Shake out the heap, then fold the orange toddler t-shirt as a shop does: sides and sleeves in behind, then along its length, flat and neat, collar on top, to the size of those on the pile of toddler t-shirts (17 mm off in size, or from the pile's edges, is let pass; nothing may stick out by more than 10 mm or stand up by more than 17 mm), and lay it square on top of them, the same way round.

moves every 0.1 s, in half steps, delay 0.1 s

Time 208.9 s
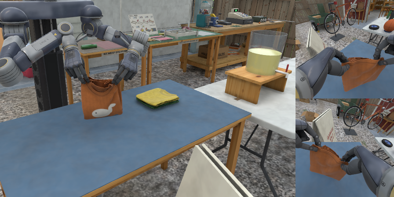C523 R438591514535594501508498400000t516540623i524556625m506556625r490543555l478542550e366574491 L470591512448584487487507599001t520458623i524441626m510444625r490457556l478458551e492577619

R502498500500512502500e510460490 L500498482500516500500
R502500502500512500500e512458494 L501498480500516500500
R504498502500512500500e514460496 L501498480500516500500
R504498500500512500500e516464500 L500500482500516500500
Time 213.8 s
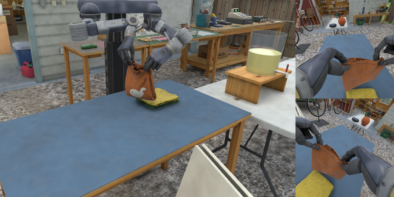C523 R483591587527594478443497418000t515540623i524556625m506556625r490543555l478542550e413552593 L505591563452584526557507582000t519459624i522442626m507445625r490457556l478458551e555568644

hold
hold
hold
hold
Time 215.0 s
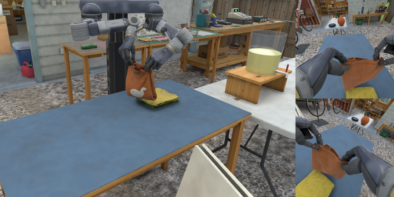C523 R483591587527594478443498418000t515540623i524556625m506556625r490543555l478542550e414552594 L505591563453584526558507581000t519459624i522442626m507445625r490457556l478458551e555568645

hold
hold
hold
hold
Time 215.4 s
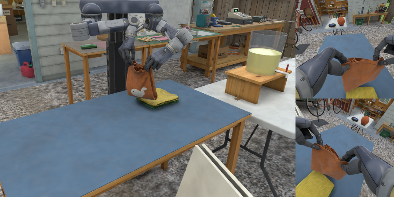C523 R483591587527594478443498418000t515540623i524556625m506556625r490543555l478542550e414552594 L505591563453584526558507581000t519459624i522442626m507445625r490457556l478458551e555568645

hold
hold
hold
hold
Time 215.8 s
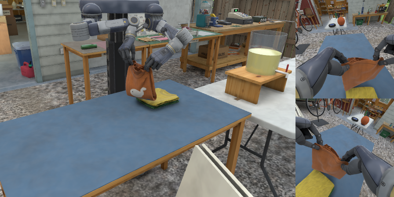C523 R483591587527594478443498418000t515540623i524556625m506556625r490543555l478542550e414552594 L505591563453584526558507581000t519459624i522442626m507445625r490457556l478458551e555568645

hold
hold
hold
hold
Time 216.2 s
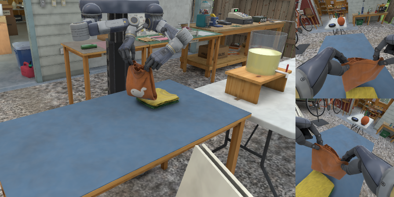C523 R483591587527594478443498418000t515540623i524556625m506556625r490543555l478542550e414552594 L505591563453584526558507581000t519459624i522442626m507445625r490457556l478458551e555568645

hold
hold
hold
hold
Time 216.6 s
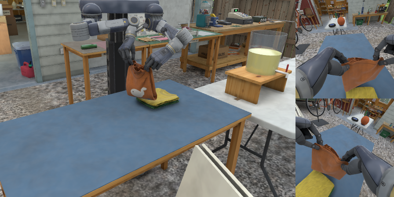C523 R483591587527594478443498418000t515540623i524556625m506556625r490543555l478542550e414552594 L505591563453584526558507581000t519459624i522442626m507445625r490457556l478458551e555568645

R500500502e500496500 L500498504500502500500
R502500504500502500500e504486500 L500500504500504500500e494496498
R504500506498504500500e510480500 L500500504498506500500e490498492
R504500506498506500500e514482500 L502500504498508500500e488496492
R504500506500506502500e512482500 L504500506498510500500
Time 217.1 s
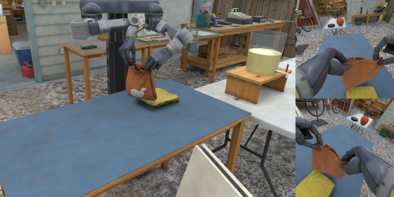C523 R484591588527594477441497419000t515540623i524556625m506556625r490543555l478542550e415549594 L506591564454584528561508579000t519459624i522442626m507445625r490457556l478458551e554567644

R504500506500506502500e512484500 L504500506498510500500
R504502506498506500500e516486502 L502500504498510500500
R504502506498506500500e516488502 L502500504498510500500m498513493
R504500508498506500500e514482502 L502500506500508500500
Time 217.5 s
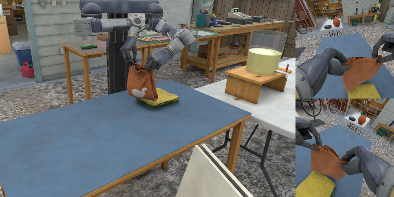C523 R485592588525594475437496422000t515540623i524556625m506556625r490543555l478542550e419545594 L507592564456585530567509574000t519459624i522442626m507446624r490457556l478458551e552566642

R504500508498506500500e514484502 L502500506500508500500
R506502506500506500500e514488502 L504500506498510500500
R506502506500506502500e514486502 L504500506498510500500
R506502506498506502500e514484502 L502502506498510500500
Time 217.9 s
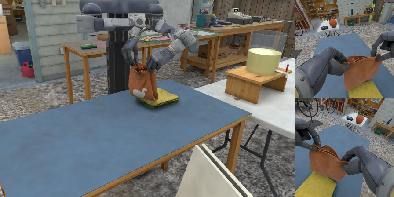C523 R486592589524594474434495425000t515540623i524556625m506556625r490543555l478542550e422542595 L508592565458585532572509569000t519458623i523441626m504450623r490457556l478458551e550564640

R504500506498506500500e516484504 L502502506498510500500
R504500508e512484504 L502500506498508500500
R504500508500504500500e512486504 L502500506498508500500
R502500504e512484506 L502500506500506500500
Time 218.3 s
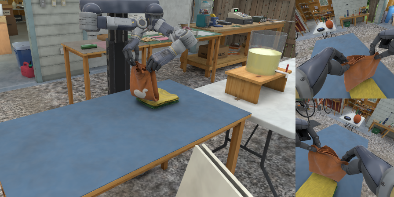C523 R487593590522593472431495428000t515541623i524556625m506556625r490543555l478542550e425538596 L508593566460585534576511564000t519458623i523441626m504450623r490457556l478458551e547562639

R502500504500502500500e508486504 L500500504500504500500
R500500502500502500500e504494502
L498498504
R498498502
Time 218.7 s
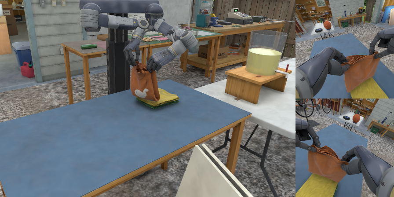C523 R487593591521593471430494429000t515541623i524556625m506556625r490543555l478542550e426536597 L509593566461585535578511562000t520458623i523441626m504450623r490457556l478458551e546562638

hold
hold
hold
hold
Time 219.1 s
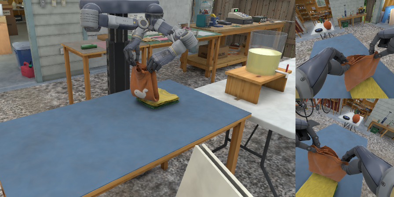C523 R487593591521593471430494429000t515541623i524556625m506556625r490543555l478542550e426536597 L509593566461585535578511562000t520458623i523441626m504450623r490457556l478458551e546562638

L498498506
hold
hold
hold
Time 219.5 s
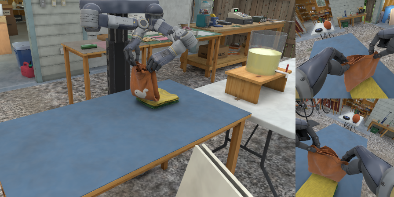C523 R487593591521593471430494429000t515541623i524556625m506556625r490543555l478542550e426536597 L509593566461585535578511562000t520458623i523441626m504450623r490457556l478458551e546562638

hold
hold
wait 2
R498504502498500500500e504496502 L498504506
R498510504498500502500e504490502 L498510506
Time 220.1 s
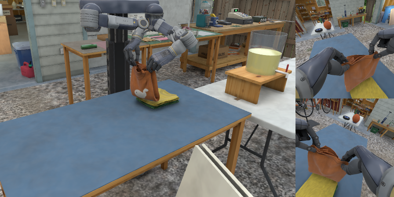C523 R487593590521593471430494429000t515541623i524556625m506556625r490543555l478542550e426536597 L509593566461585535578511562000t520458623i523441626m504450623r490457556l478458551e547562638

R500516506e510492504 L498518506498500502500
R500520506498500502500e510496502 L498520506
R500522506498500502500e514502502 L500520508498500502500
R500520506498500502500 L500518508498500502500
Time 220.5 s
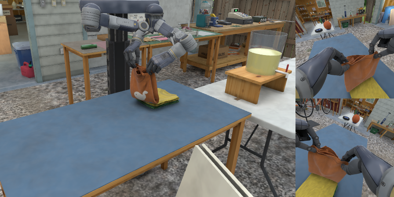C523 R487597591520593470430492429000t515541623i524556625m506556625r490543555l478542550e429534597 L508597566460585534578512562000t520458623i523441626m504450623r490457556l478458551e548566640

R502516506498500502500e514504502 L502516508498500502500
R504512506498500502500e514494504 L504512508498500502500
R508510510498498504500e520490507 L508510512498498504500
R512508514e526492509 L514508516498498504500
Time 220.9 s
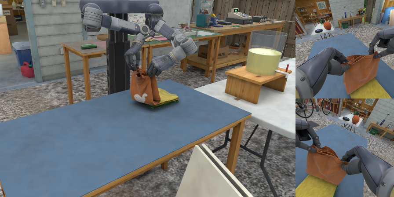C523 R488601592519593468430490429000t515541623i524556625m506556625r490543555l478542550e433534599 L509601567458585532577515562000t520458623i523441626m504450623r490457556l478458551e550569642

R516506518498498502500e528498509 L517508520498498502500
R516506518498498502500 L515506520498498502500
R514506516498498502500 L515506520498498504500
R514506516498498502500 L514504518498498504500
